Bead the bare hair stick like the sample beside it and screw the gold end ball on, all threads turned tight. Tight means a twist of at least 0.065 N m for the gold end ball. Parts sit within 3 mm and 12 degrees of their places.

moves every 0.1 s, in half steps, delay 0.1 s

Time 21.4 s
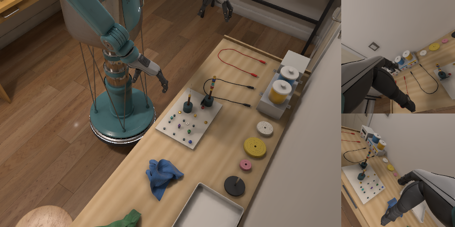C554 R493697427500600500596500474096t515488623i521606624m504606625e423598450 L556682511500600500403500526096t515512623i521394624m504394625e536650590

hold
B502500496
B507498484
B514496468
B520494454
B525493442
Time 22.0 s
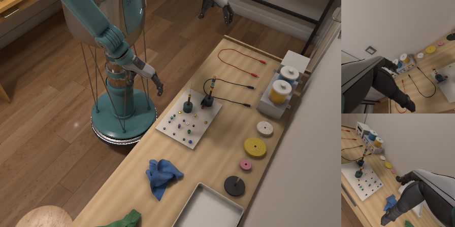C554 R486697420500600500594500465096t515488623i521606624m504606625e418598449 L556682499500600500406500534096t515512623i521394624m504394625e543650578

B528492434
B530492430
B530491430
B529491434
B526492441
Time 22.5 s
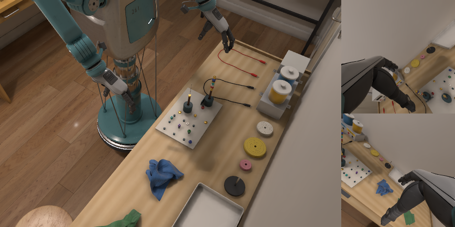C554 R466697405500600500583500445096t515488623i521606624m504606625e407598448 L552682464500600500416500555096t515512623i521394624m504394625e556650549

B521494451
B515496465
B508498481
hold
hold
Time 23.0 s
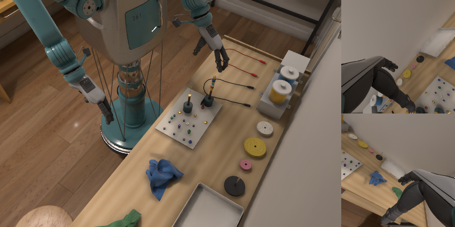C554 R452697397500600500575500434096t515488623i521606624m504606625e398598449 L545682444500600500425500566096t515512623i521394624m504394625e561650524

hold
hold
hold
hold
hold
hold
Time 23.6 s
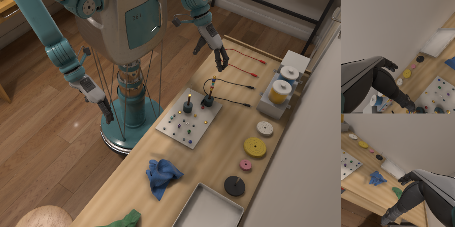C554 R452697398500600500575500434096t515488623i521606624m504606625e399598449 L545682445500600500425500566096t515512623i521394624m504394625e561650524

Li499500500m500505500
Li497500500m500529496
Li496500500m501554477
Li495500500m502554460
Lm502533455
Lm501512470
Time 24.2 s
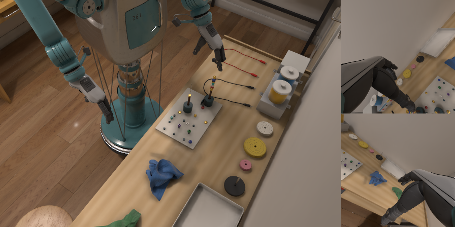C554 R452697397500600500575500434096t515488623i521606624m504606625e399598449 L546682445500600500425500566077t515512623i517395624m505445605e561650524

Lm500501488
Lm500501496
hold
Rm500499500
Ri498500500m500488501 Lm500500499
Ri496500500m500457488
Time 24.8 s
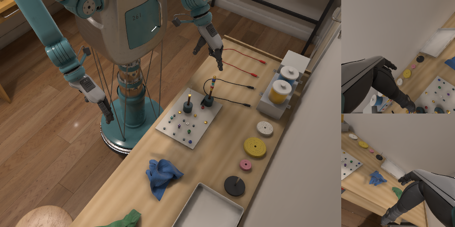C554 R452697397500600500575500434096t515488623i521606624m504604626e399598449 L546682445500600500425500566072t515512623i515395624m506457575e561650524

Ri495500500m501442464
Rm502455454
Ri498500500m502478464
hold
Rm500498493
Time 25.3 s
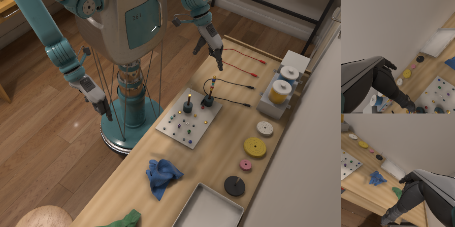C554 R452697397500600500575500434072t515488623i516605624m506544579e399598449 L546682445500600500425500566072t515512623i515395624m506456574e561650524

Rm500500495
hold
hold
hold
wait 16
L510506515t500498501i500506502
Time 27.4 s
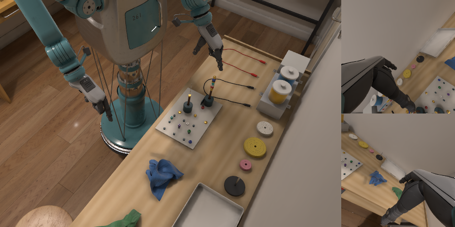C554 R452697397500600500575500434072t515488623i516605624m506544574e399598449 L546682445500600500425500566072t515512623i515395624m506456574e561650524

L520512535t500493502i500513502
L536522556t500488501i500516498
L547528573t500488501i500512496
L555532584t500490500i500509490
L557532588i500511484e552522590
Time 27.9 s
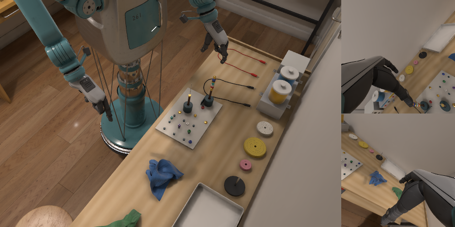C554 R452697397500600500575500434072t515488623i516605624m506544574e398598449 L555687460500600499425500566049t515499626i515414621m506456574e573655539

L555534589i501511487e545520594
L554534587t500500497i501510492e538520600
L554534587t500496493i501510498
L555534589t501490486i501506499
L555534589t501489484i501505500
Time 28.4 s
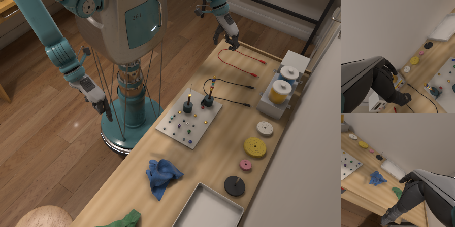C554 R452697397500600500575500434072t515488623i516605624m506544574e399598448 L568695481500600500425500566035t516493622i517429608m506456574e581660560

L556532586t500490487i500504500
L554530582t500491493i500503500
L550530578t501491498
L539524561t501495499i501502499
L526516541t500495499i501508497m500500498
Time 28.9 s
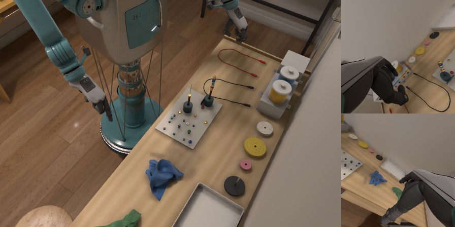C554 R452697398500600500575500434072t515488623i516605624m506544574e399598448 L583704505500600500425500566016t517477607i517434608m506457574e581665592

L513506520t500500499i500501500m501500500
Lt500497500i499498501m500500501
Lt501497499i500501500m500500501
Lt501491498i501508497m500500497
Lt500499500i500499500m499500500
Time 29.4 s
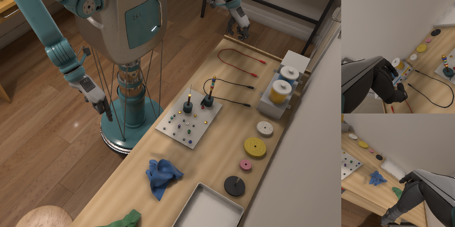C554 R452697397500600500575500434072t515488623i516605624m506544574e399598448 L584705507500600500425500566011t517473605i518436607m506457574e581665595

R502500499499500498500 Lm500500501
R504500495497500495500 Lt500503502i499494502
R508500494497500490500
R512500489495502487500
R517500485493504481500
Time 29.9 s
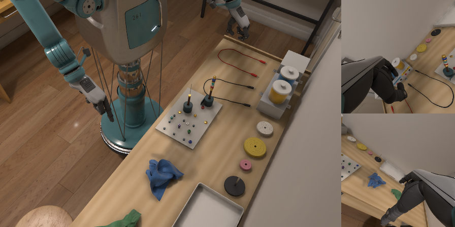C554 R454697396506600498574494434072t515488623i516605624m506544574e395600447 L584705507500600500425500566012t517472607i518434608m506457574e581665595

R521500480491504478500
R522502477489506474500e453550484
R525504474486508473500e449562479 Le501492502
R527506474486512473500e451570476
R529508474486514473500e457578473
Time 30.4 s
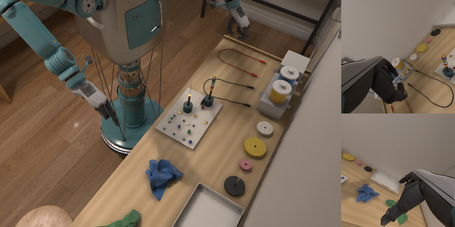C554 R460698390526596488567473431072t515488623i516605624m506544574e386610444 L584705507500600500425500566012t517472607i518434608m506457574e581664595

R532514474487516475500e462588470 L500502500
R535522477491516478500e471598466
R541530483494516485500e481604463
R545536492497516490500e498608461
R555542505502516495500e508608460
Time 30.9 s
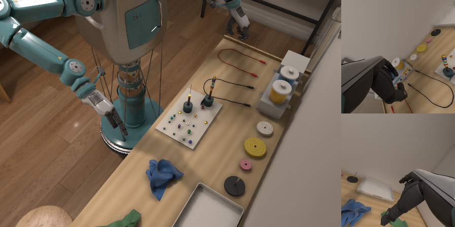C554 R471704384541588475549456425072t515488623i516605624m506544574e378640433 L584705507500600500425500566012t517472607i518434608m506457574e581664595

R566546518507514496500e525612458
R577544532513510500500
R589542546520506499500
R597534560522504500500e576590460
R601524573522498504500e591574462
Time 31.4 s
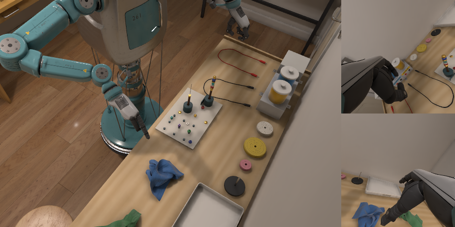C554 R492715394540590484541466415072t515488623i516605624m506544574e390668422 L584705507500600500425500566012t517472607i518434608m506457574e581664595

R602514587522492507500e600562466
R596510597520486512500e603552473
R588502603515482515500e609538479
R578494606511478517500e610526486
R564490606507476519500e608514491
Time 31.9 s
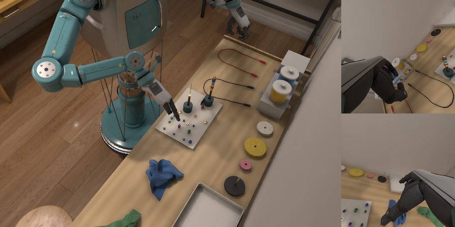C554 R516717420530595502555485418072t515488623i516605624m506544574e418680416 L584705507500600500425500566012t517472607i518434608m506457574e581664595

R553484601502474521500e604504496
R543482595499474521500e599496500
R532482587497476520500e590490505
R522482577494476519500e579486508
R514482565493478517500e565484509
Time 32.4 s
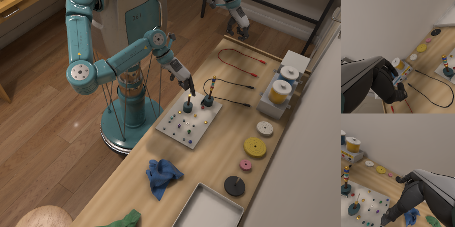C554 R526713445511599505574496433072t515488623i516605624m506544574e443679416 L584705507500600500425500566012t517472607i518434608m506457574e581664595

R507486553492482515500e557484509
R505488540493486513500e545486508
R504492529495490507500e534488509
R501494520496492505500
R500496509
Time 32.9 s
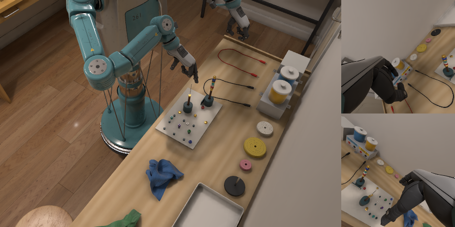C554 R527710454501600500581499442072t515488623i516605624m506544574e453676418 L584705507500600500425500566012t517472607i518434608m506457574e581664595

hold
hold
R500508500t500502501i499498501
R500516500t500507501i499493501
R500520500t500512501i500489501
R500520500t500513501i500487500
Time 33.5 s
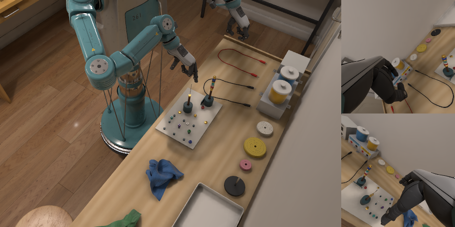C554 R527712455500600500582500443069t515489623i515602625m506544574e454676418 L584705507500600500425500566012t517472607i518434608m506457574e581664595

R500522500t500511501i500487493
R500528500i500487486
R500536500t500501498i501488484
R500540500t500504494i501490489
R500540500501500502500t500508487i501490495
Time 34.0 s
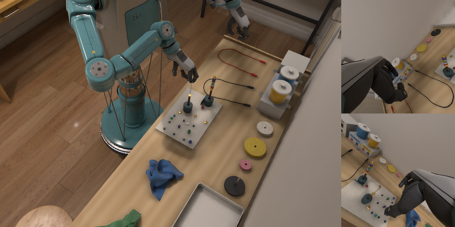C554 R527720455500600500582500443042t515504625i516578610m506544574e453681419 L584705507500600500425500566012t517472607i518434608m506457574e581664595

R500540500t500511483i501491499
R500542500t501510486i501494499
R500544500t501510493i501495500
R498544501t501509497
R500544500i500499500e493514504
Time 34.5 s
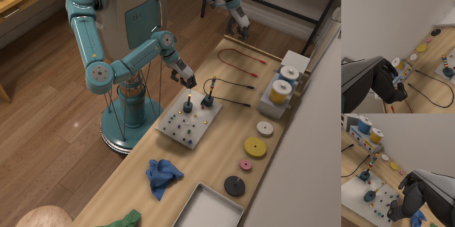C554 R527731455499600500582500443021t517519607i517568608m506544574e451687421 L584705507500600500425500566012t517472607i518434608m506457574e581664595

R500544500t500503499i501495498m500500499
R500544500t500498500i500499500m500499500
R500544500t501502500
R500544500t500504500m500500501
R500544500
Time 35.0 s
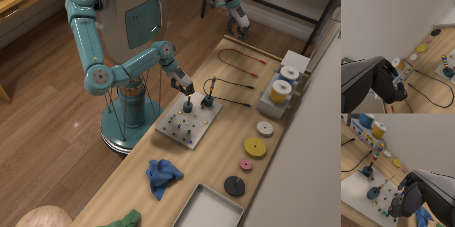C554 R527741455499600500582500443016t517523606i518565608m506543574e449690422 L584705507500600500425500566012t517472607i518434608m506457574e581664595

R500544500t500504499i501495498m500500499
R500544500t500501500i499500500m500500499
R500544500m500501500e497514508
R500544500i499503501m500500501e499512507
R500542500
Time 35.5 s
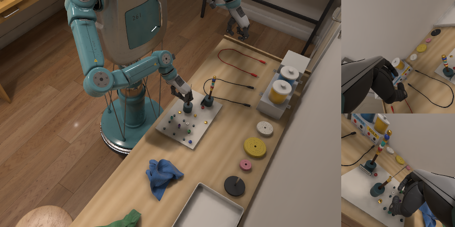C554 R527754455499600500582501443011t517528606i517565608m506544574e448696425 L584705507500600500425500566012t517472607i518434608m506457574e581664595

R500542500
R500540500
R500540500
R500538500
R500534500
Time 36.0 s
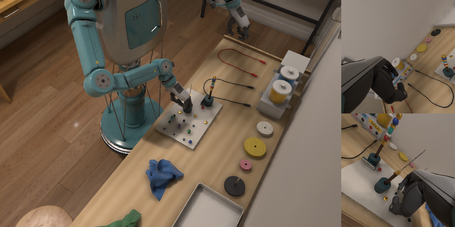C554 R527765455499600500582501443012t517528606i517566608m506543575e448700428 L584705507500600500425500566012t517472607i518434608m506457574e581664595

R500530500
R500526500
R500520500e504502503
R500518500
R500514500
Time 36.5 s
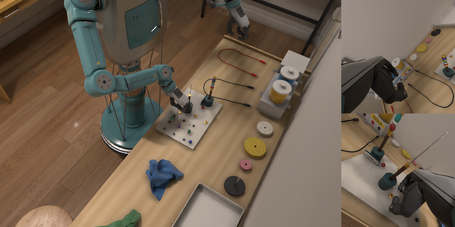C554 R527772455500600500582500443012t517528606i517566608m506543575e448702430 L584705507500600500425500566012t517472607i518434608m506457574e581664595

R498510501
hold
hold
hold
R502510499
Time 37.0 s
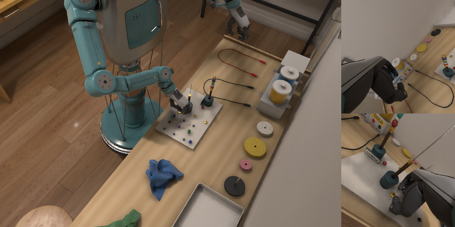C554 R527774455500600500582500443012t517528606i517566608m506543575e448703430 L584705507500600500425500566012t517472607i518434608m506457574e581664595

R504520498
R504522498
R504520498
R501516497
R500510500
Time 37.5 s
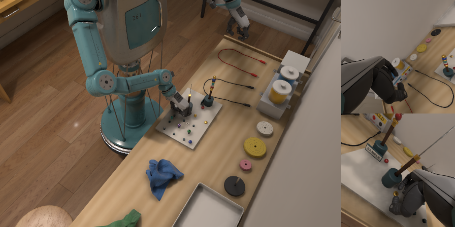C554 R527779454499600500582500443012t517528606i517566608m506543575e448705432 L584705507500600500425500566012t517472607i518434608m506457574e581664595

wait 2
Rt500503500i500497500
Rt501505500i501495500
hold
R500502500i500495500
Rt500502500i500495500
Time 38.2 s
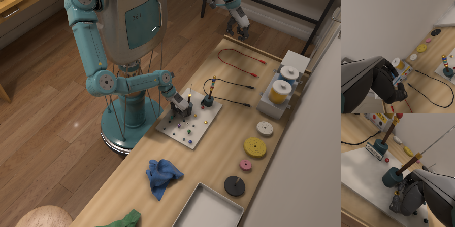C554 R527779454500600500582500443005t518532606i518562607m506543575e448705432 L584705507500600500425500566012t517472607i518434608m506457574e581664595

hold
Rt500498500i500499500m500500499
Rt500501498i500498498m500500497
hold
Rt500503498i500498499m500500497
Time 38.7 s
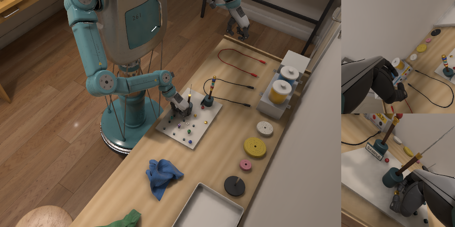C554 R527780454500600500582500443004t518532606i518559607m506543573e448705432 L584705507500600500425500566012t517472607i518434608m506457574e581664595

Rt500501500i500499501m500500497
Rm500500497
Rm500500497
R500500500i500499500
R500486500t500502499i500498499
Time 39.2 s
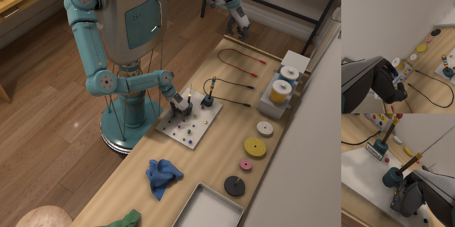C554 R527779455500600500582500443003t518533606i518558607m506543569e448705432 L584705507500600500425500566012t517472607i518434608m506457574e581664595

R500468500m500501499
R500444500t500501500
R499424498500498500500e499466471
R501410497500496500500t500501500i500498500m500500501e501456468
R500406500500494500500e500456470
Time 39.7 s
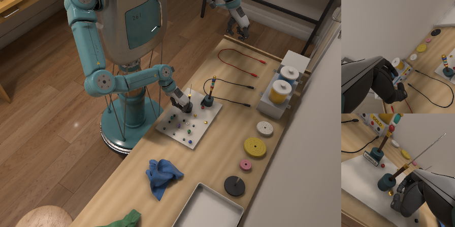C554 R527766454500600500583500444002t518534606i519557607m506544567e448698427 L584705507500600500425500566012t517472607i518434608m506457574e581664595

R501408502500492500500t500502500i500499501m500499507e500458475
R500442500t500504501i500496501
R502478499t500504501
Rt500504500i501495500
R500500500t500499500i500501500
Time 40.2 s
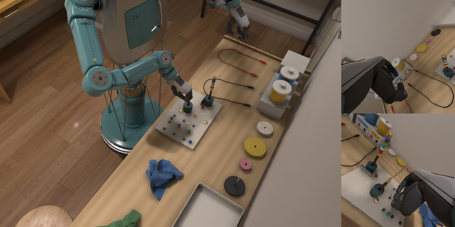C554 R527751455500600500585500447000t518538607i519554608m506543574e448693424 L584705507500600500425500566012t517472607i518434608m506457574e581664595

R500492500t500493500i499510499
R500482500t500489502i498513500
R501492502500506500500
R501516506500512500500t500495500
R501536506500522500500i500502500
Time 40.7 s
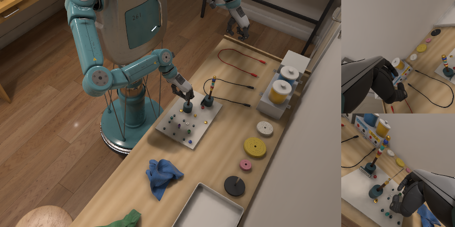C554 R527749455500600500583500445010t518529608i517565608m506543574e449694424 L584705507500600500425500566012t517472607i518434608m506457574e581664595

R503544505500530500500
R502546504500534500500
R502544504500536500500
R500544504500536500500e522530534
R501544506500536500500
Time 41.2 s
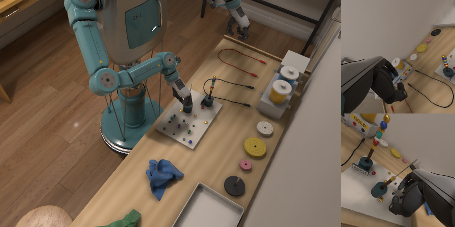C554 R528761456500600501564501423011t518528607i518566608m506543574e454703433 L584705507500600500425500566012t517472607i518434608m506457574e581664595

R503544505498534501500
R502546504498532501500
R502540504499526498500
R502534504499520498500
R501522502500510500500
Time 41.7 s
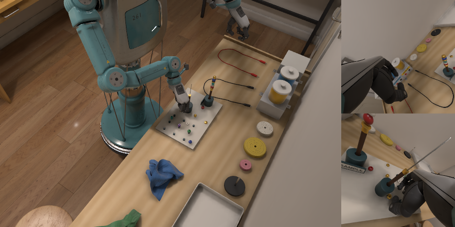C554 R528771457500600500542500409011t518528607i518566608m506543574e457709441 L584705507500600500425500566012t517472607i518434608m506457574e581664595

hold
hold
R501510502500500500500
R501520502
R501522502
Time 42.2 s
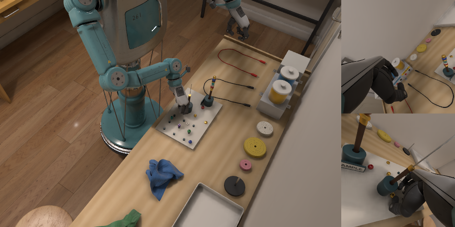C554 R528776458500600500538500407011t518528607i518566608m506543574e458711444 L584705507500600500425500566012t517472607i518434608m506457574e581664595

R500520500
R500516500
R500510500e504498500
hold
hold
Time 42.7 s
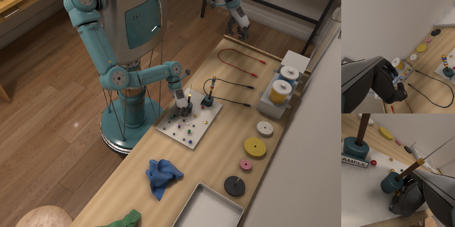C554 R528779457500600500537500407011t518528607i518566608m506543574e459711445 L584705507500600500425500566012t517472607i518434608m506457574e581664595

R500502500
Rt500505500i500495500
hold
hold
Ri501495501
hold
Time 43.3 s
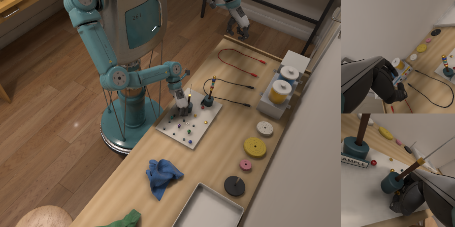C554 R528779457500600500538500407005t518533607i518561607m506543574e459711445 L584705507500600500425500566012t517472607i518434608m506457574e581664595

Rt500502500i501495500
Rt500499499i500499499
Rt500502498i500498498m500500497
hold
Rt500504498i500497499m500500497
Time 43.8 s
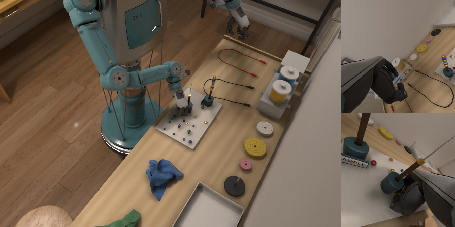C554 R528780457500600500538500407003t518533606i519559607m506543573e459711445 L584705507500600500425500566012t517472607i518434608m506457574e581664595

Rm500500497
Rm500500497
Rm500500497
R500494500m500500497
R499478498
